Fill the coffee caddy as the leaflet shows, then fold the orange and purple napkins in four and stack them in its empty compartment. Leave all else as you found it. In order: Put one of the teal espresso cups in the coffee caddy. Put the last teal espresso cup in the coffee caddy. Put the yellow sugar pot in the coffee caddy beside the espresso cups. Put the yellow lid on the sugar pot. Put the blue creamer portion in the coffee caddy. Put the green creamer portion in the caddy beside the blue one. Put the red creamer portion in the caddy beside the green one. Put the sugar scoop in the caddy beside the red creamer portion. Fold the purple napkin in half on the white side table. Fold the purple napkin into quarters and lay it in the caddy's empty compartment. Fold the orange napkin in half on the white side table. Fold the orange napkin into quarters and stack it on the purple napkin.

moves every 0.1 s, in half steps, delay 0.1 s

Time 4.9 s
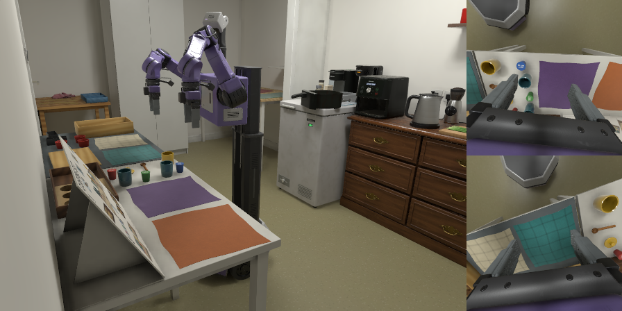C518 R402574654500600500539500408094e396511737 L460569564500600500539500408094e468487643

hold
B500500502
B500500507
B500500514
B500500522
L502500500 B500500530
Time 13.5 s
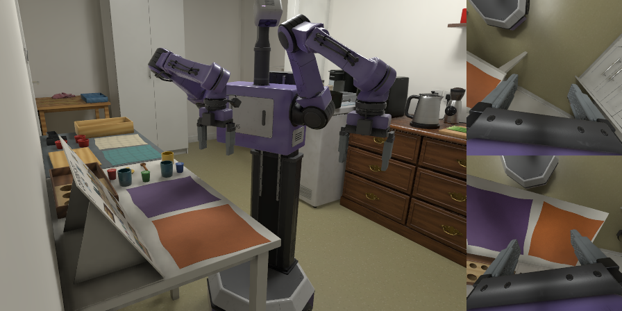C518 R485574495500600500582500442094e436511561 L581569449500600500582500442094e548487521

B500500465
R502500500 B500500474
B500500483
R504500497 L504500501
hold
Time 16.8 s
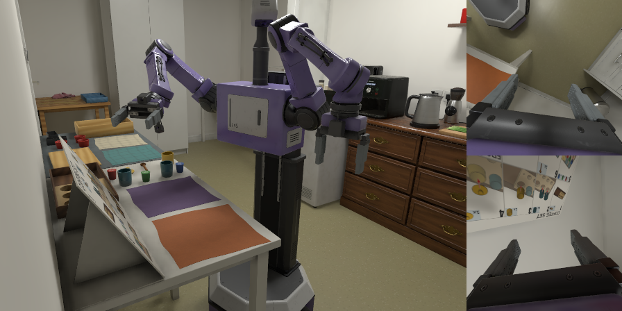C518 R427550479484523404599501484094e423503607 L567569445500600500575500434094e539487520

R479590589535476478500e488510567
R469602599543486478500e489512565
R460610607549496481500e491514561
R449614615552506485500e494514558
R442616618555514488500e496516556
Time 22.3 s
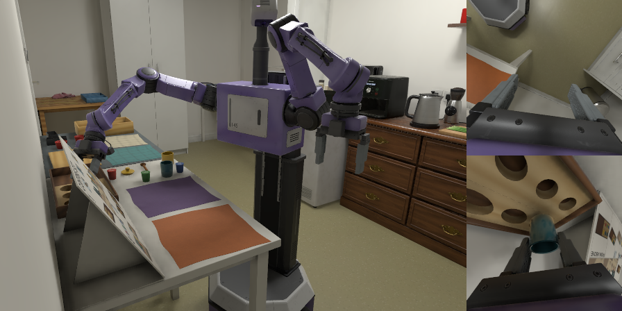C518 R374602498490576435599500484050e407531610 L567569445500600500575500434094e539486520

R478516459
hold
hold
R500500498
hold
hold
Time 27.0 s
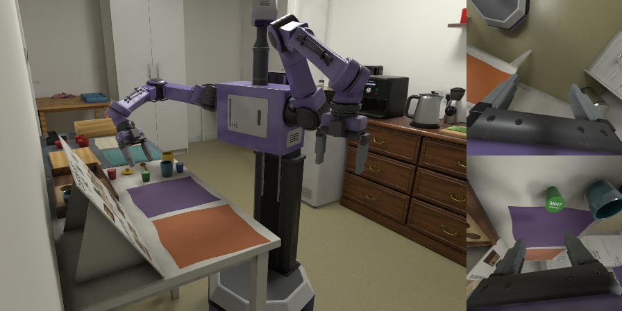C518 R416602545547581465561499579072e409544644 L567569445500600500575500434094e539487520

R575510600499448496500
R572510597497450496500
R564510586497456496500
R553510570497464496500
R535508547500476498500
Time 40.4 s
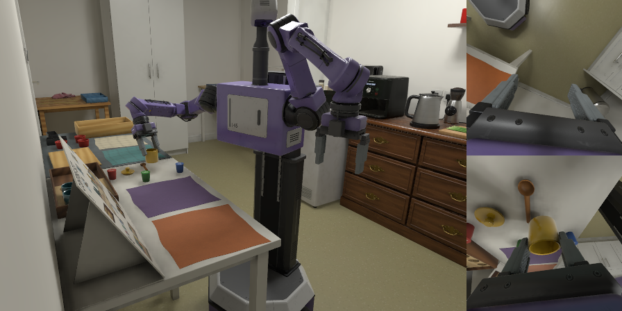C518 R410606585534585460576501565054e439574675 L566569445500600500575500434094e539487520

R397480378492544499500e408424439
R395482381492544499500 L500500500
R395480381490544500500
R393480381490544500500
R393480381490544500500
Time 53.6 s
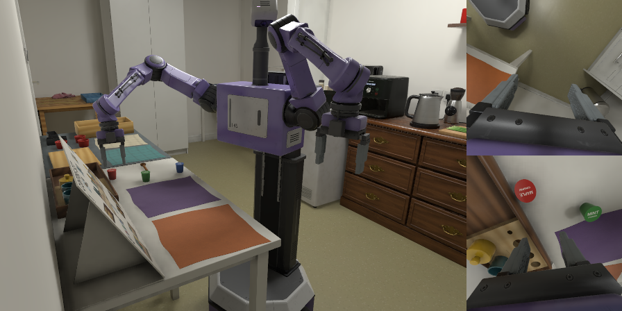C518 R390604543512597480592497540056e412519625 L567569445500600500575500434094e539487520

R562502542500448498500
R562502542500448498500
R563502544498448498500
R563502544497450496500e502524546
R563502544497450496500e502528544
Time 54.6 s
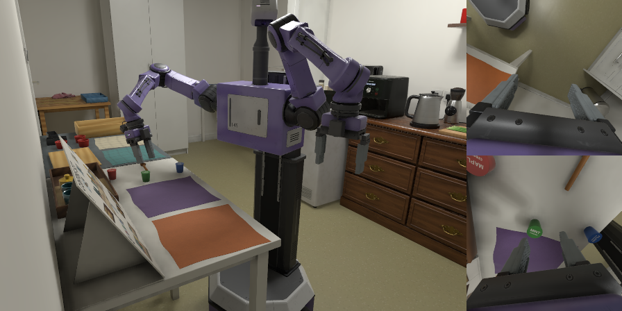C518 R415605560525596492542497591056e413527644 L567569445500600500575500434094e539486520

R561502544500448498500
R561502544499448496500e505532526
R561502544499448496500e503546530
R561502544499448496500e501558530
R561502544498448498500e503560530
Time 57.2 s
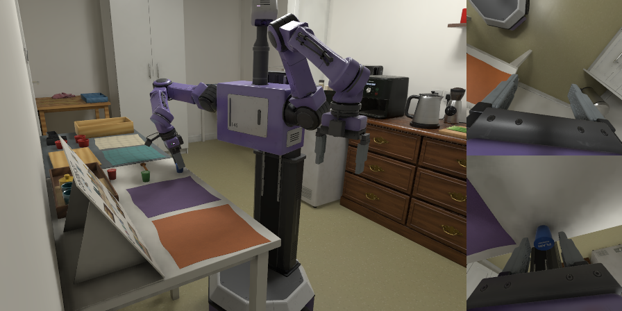C518 R444617580527595512460500592050e414545654 L567569445500600500575500434094e539486519

R500500500500500500497
R500500500
R500500500500500500497
hold
R500500500500500500497
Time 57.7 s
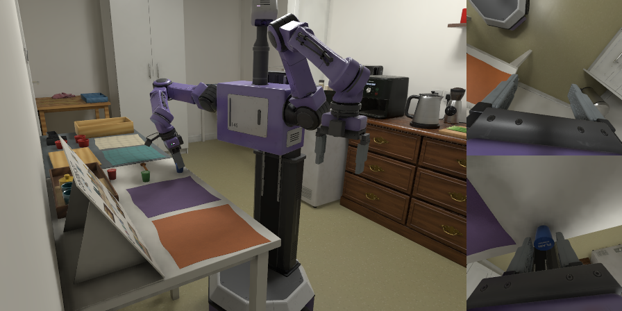C518 R443617580527595512460500592044e414545654 L567569445500600500575500434094e539486519

hold
R500500500500500500497
hold
R500498500500500500497
hold
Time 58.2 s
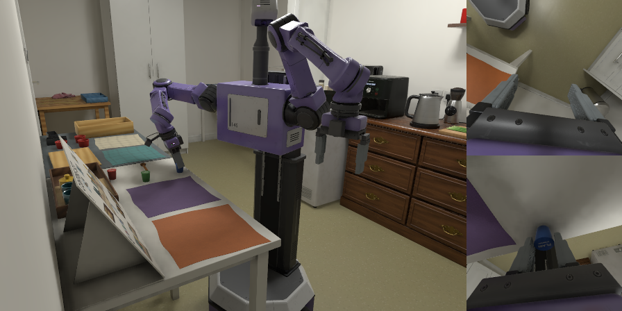C518 R443617580527595512460500592035e414545654 L567569445500600500575500434094e539486519

R500500500500500500497
hold
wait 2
R500476498
R495454493500504500500
R478440465500516500500
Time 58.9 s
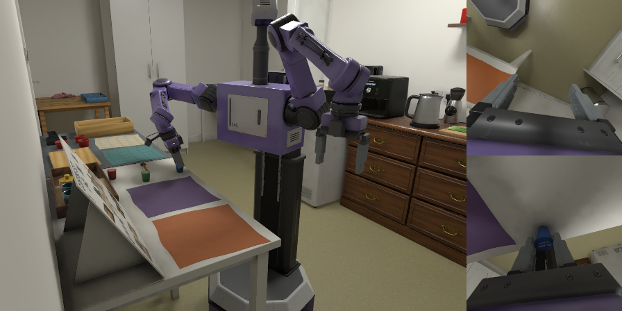C518 R443617580527595512460500592035e414545654 L567569445500600500575500434094e539486519

R458440434500528500500
R438456403500540502500
R427474385500546500500
R423488378498550500500
R421494376498552500500e484454399
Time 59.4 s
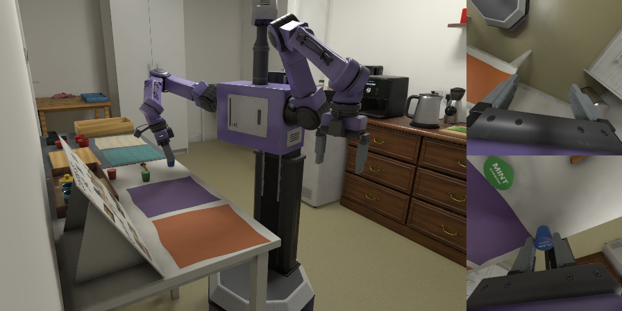C518 R435606568529596507478499598035e412532644 L567569445500600500575500434094e539486520

R419494376498552500500
R419496376498552500500
R419496376498552500500
R419496376498554502500
R417496377498554502500
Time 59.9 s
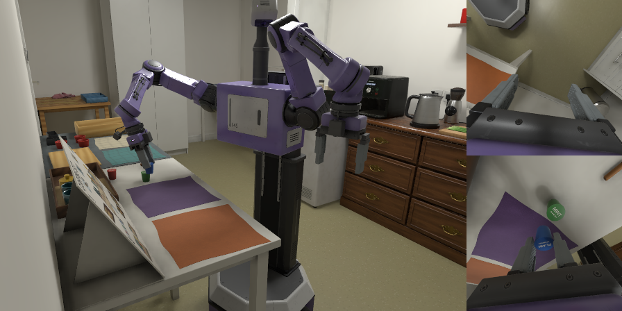C518 R419605543530595497514499599035e409523623 L567569445500600500575500434094e539486520

R417496377498554502500
R415496379498552502500
R415496379498552500500e510526397
R417498379498552500500
R421504386498550500500
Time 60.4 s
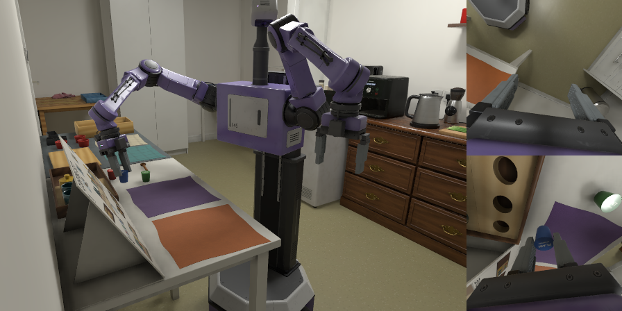C518 R402604518526596486549499587035e411524601 L567569445500600500575500434094e539486520

R440520413498538502500
R460534444498526502500
R479534473
hold
hold
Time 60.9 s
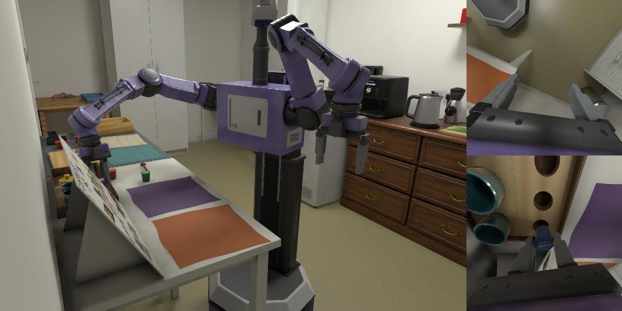C518 R391608501522596480568500573035e414532585 L567569445500600500575500434094e539486520

hold
hold
hold
R500504500
R498508502
R500512502
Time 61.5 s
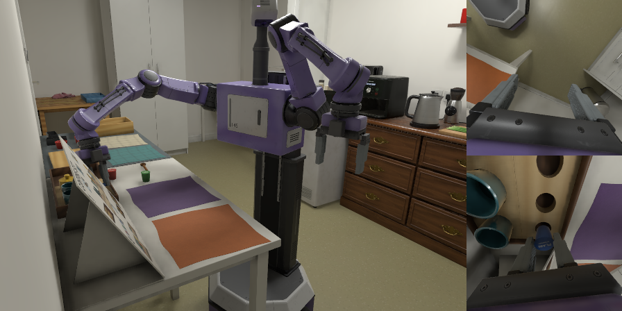C518 R390609501521596480569500572035e414532585 L567569445500600500575500434094e539486520

R500514500
R500514500
R500514500
R500512500
R500512500
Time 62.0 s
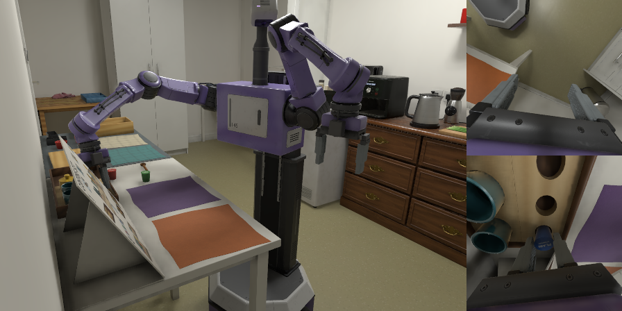C518 R390612501521596480569500572035e413534584 L567569445500600500575500434094e539486520

R500512500
R500514500
R500514500
R500514500500500500509
hold
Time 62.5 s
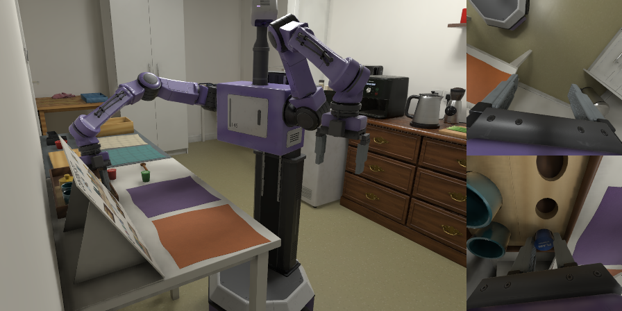C518 R390614501521596480569500572035e413535584 L567569445500600500575500434094e539486520

hold
hold
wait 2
R501482504500502500500
R504464509500504500500
R515452536502514502500
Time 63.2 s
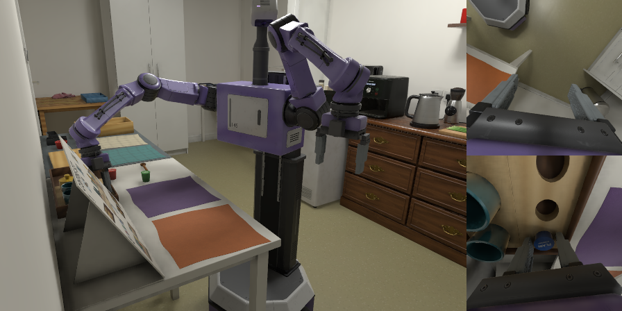C518 R390615501521596480569500572044e413535584 L567569445500600500575500434094e539486520

R530454566507524503512
R544468596509534503500e493418599
R551486613509538503500
R554498620509542503500
R556504622509542504500
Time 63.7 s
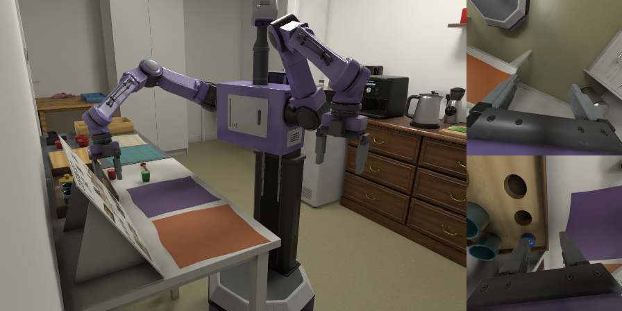C518 R396608514516597480580499560056e412521598 L567569445500600500575500434094e539486520

R556506622511544504500
R557506624511544504500
R557506624511544504500
R554506620511542502500e550440564
R545506602509536503500e546452551
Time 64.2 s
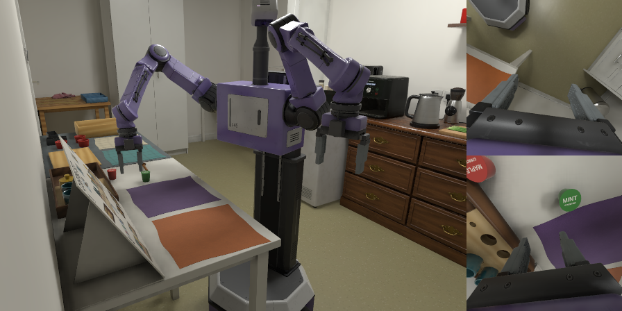C518 R407609539506598482594500533056e419507616 L567569445500600500575500434094e539486519

R534506577506528501500
R521504547
hold
hold
hold
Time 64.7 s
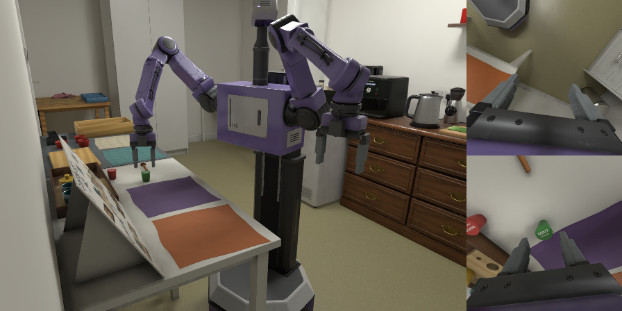C518 R413609553502599485599500515056e425500623 L567569445500600500575500434094e539487520

hold
R500516500502500502500
R500530500
R500542500
R500544500
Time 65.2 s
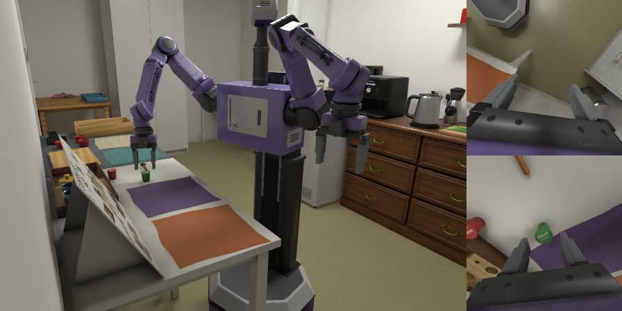C518 R414612554502599486599500515056e425500621 L567569445500600500575500434094e539487520

R500532500
hold
hold
R500500500500500500497
hold
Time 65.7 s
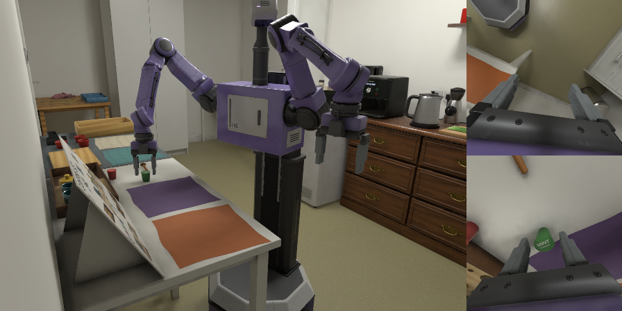C518 R414617554502599486599500515056e423501617 L567569445500600500575500434094e539487520

R500500500500500500497
hold
R500500500500500500497
hold
R500500500500500500497
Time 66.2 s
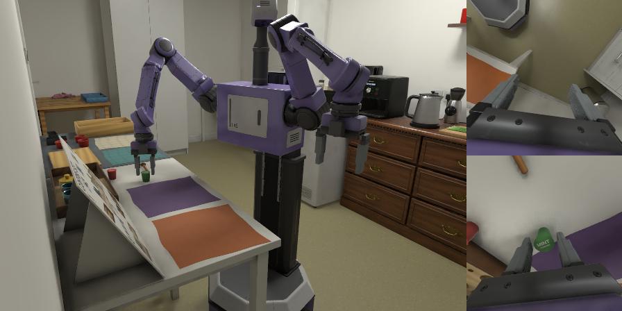C518 R414617554502599486599500515046e423501617 L567569445500600500575500434094e539487520

hold
R500500500500500500497
hold
R500498500500500500497
hold
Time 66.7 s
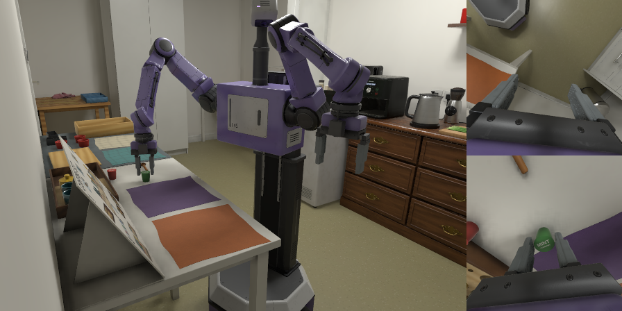C518 R414617554502599486599500515037e423501617 L567569445500600500575500434094e539487520

R500500500500500500497
hold
R500500500500500500497
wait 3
R500482500
R497464496500502500500
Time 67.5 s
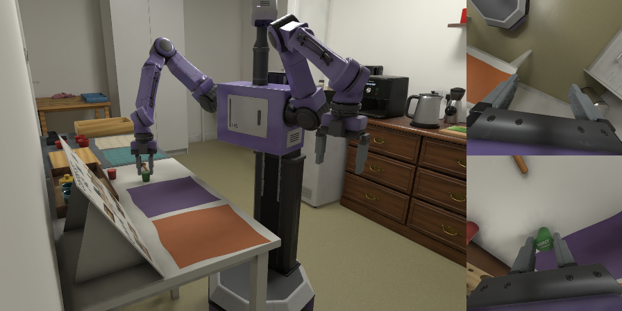C518 R414617553502599486599500515035e423501617 L567569445500600500575500434094e539487520

R482444477500508500500
R465436453500514500500
R444448427500520500500e494506467
R433466408500524500500e485516440
R425482398500528500500e480526420
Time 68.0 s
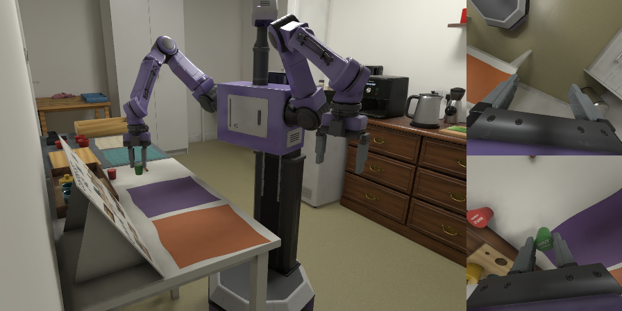C518 R407607546501599486600500507035e425500618 L567569445500600500575500434094e539487520

R422488394500530500500
R420490392498530500500
R422492392498530500500
R422496396498528500500
R428504403498526500500
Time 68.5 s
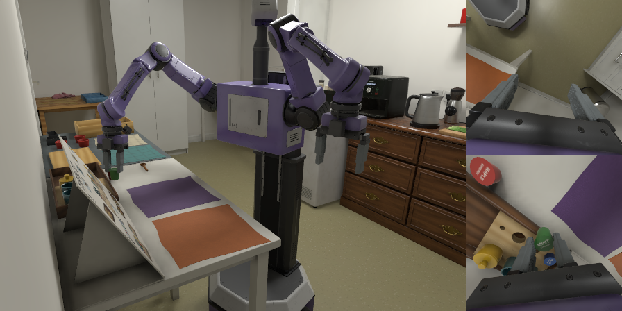C518 R391604525498599486599500487035e421506600 L567569445500600500575500434094e539486520

R447518428498520502500
R468530457
R486528480
hold
hold
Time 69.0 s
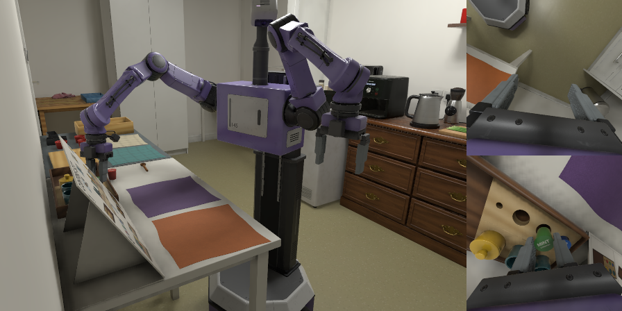C518 R383608513497599487597500476035e420515587 L567569445500600500575500434094e539486520

hold
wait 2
R500502500
R500506500
R500510498498500498500
R500512498
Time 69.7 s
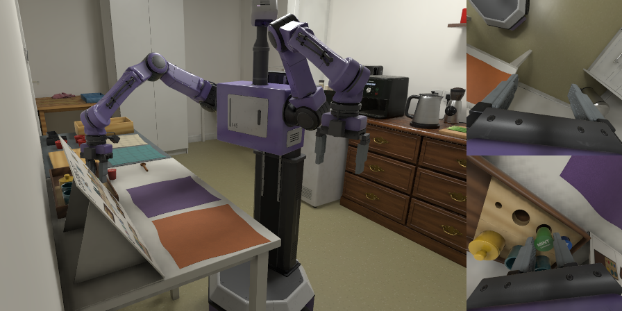C518 R383609513496599486597500476035e420516586 L567569445500600500575500434094e539486520

R500514498
R500514500
R500514500
R500514502
R500514500
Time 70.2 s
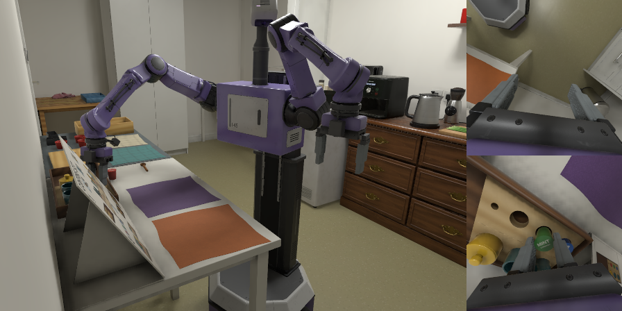C518 R383612513497599485597499476035e420518586 L567569445500600500575500434094e539486520

R500514500
R500514500
R500512500
R500510500500500500509
hold
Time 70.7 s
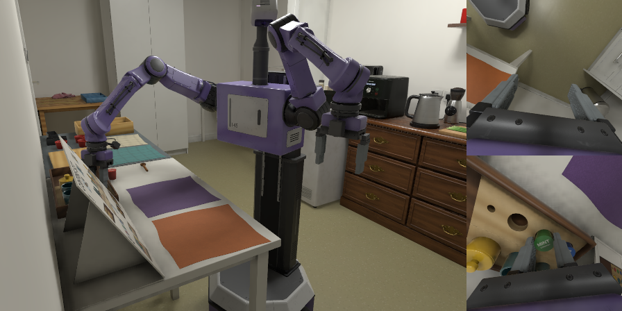C518 R383615513497599485597499476035e419519585 L567569445500600500575500434094e539486520

hold
hold
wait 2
R499480506500502500500
R499460514500506500512
R494452546500518502500
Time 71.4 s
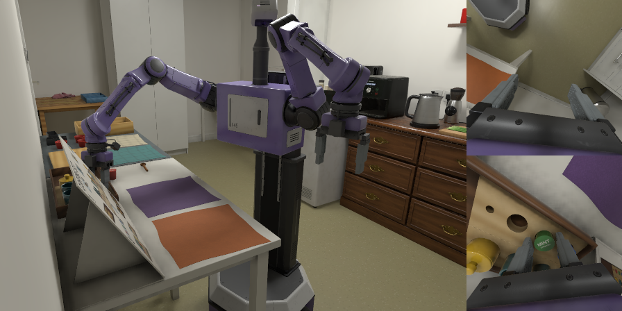C518 R383615513497599485597499476044e419519585 L567569445500600500575500434094e539486520

R491458577500532502500e508444557
R488476604502544500500
R488490616502548500500
R487502622502550500500
R487504622500550500500
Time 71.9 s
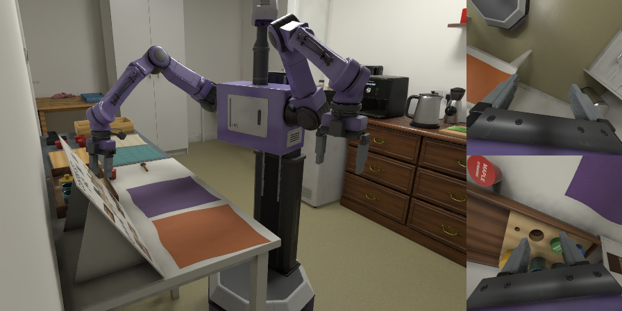C518 R381608528493599487590500456056e421509595 L567569445500600500575500434094e539486520

R488506624500550500500
R489504620502550500500
R490506605502544500500
R493504585502534500500
R495504554502522500500
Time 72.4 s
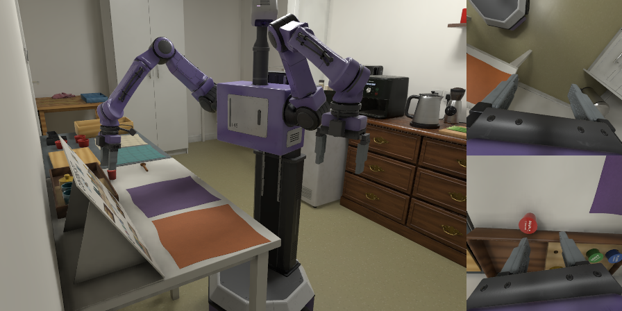C518 R379609552489599490569500428056e425500606 L567569445500600500575500434094e539486520

R497502527
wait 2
R500500500500500500500
hold
R500508500
R500522500
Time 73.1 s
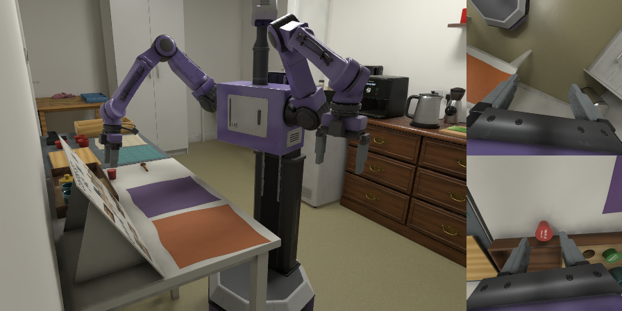C518 R378610558488599491562501422056e427498608 L567569445500600500575500434094e539486520

R500534500498498500500
R500542500
R500536500
hold
hold
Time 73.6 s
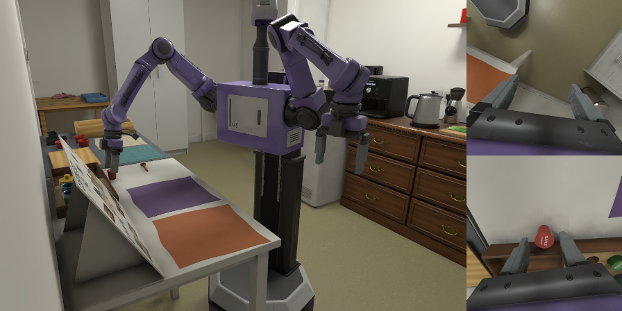C518 R378616559488599491563500422056e424501606 L567569445500600500575500434094e539486520

hold
R500500500500500500497
hold
R500500500500500500497
hold
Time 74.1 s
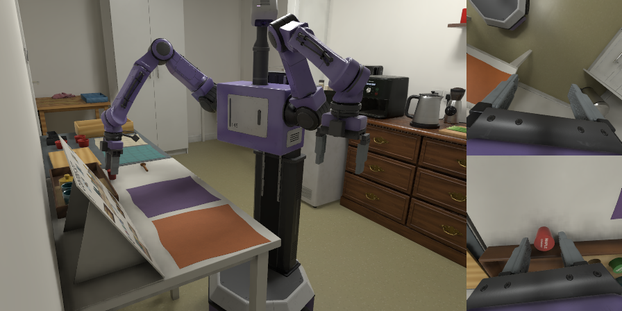C518 R378617558488599490563500422053e424502606 L567569445500600500575500434094e539486520

R500500500500500500497
hold
R500500500500500500497
hold
R500500500500500500497
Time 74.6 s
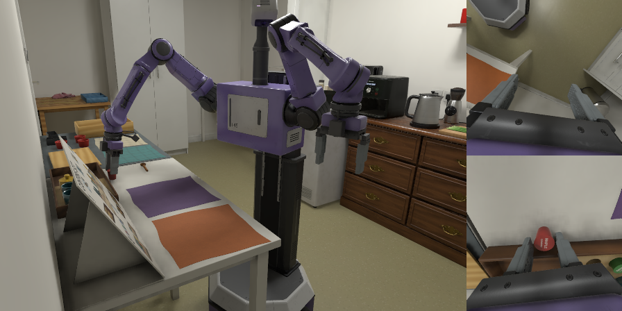C518 R378617558488599490563500422043e424502606 L567569445500600500575500434094e539486520

hold
R500500500500500500497
hold
R500500500500500500497
hold
